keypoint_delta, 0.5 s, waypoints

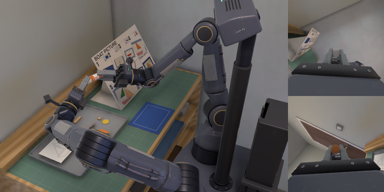R -189 725 1122, -92 -26 -28, -35 86 38, 23. L -236 725 1078, 36 -25 90, 36 -85 -38, 24. Base. Camera 1053, -1 60 80, 100 1 0

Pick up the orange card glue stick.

R519503515493517509508480493 L484506483497508504504493497 B500500500
